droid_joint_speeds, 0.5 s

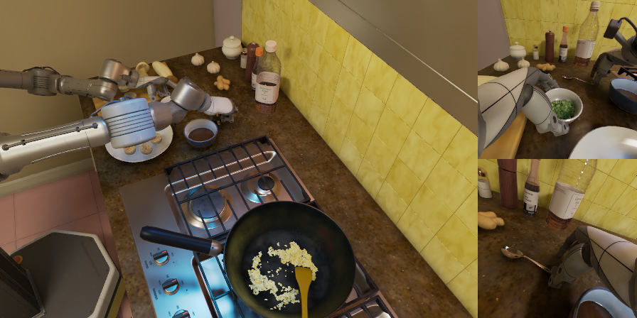R joints 92 46 -116 85 47 -43 122, 834 -194 924, 18 20 -96, 89 -45 7, 12, tips 17 31 122, 18 71 124, 7 47 80, -11 44 71. L joints 44 27 -48 102 19 -58 88, 715 -30 941, 16 -63 -76, -99 -10 -12, 76, tips 11 -5 134, 26 -99 135, 7 -94 135, -11 -47 60. Torso joints 709. Camera 285 -993 1814, 40 52 -76, 79 -61 1

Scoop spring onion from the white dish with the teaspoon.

[-0.04, -0.01, 0.01, -0.02, -0.03, 0.01, 0.01, 0.88, 0.000, 0.000, 0.000, 0.000, 0.000, 0.000, 0.000, 0.000, 0.000, 0.000, 0.000, 0.000, 0.00, 0.00, 0.00, 0.00, 0.00, 0.00, 0.00, 0.42, 0.000, 0.000, 0.000, 0.000, 0.000, 0.000, 0.000, 0.000, 0.000, 0.000, 0.000, 0.000, 0.000]
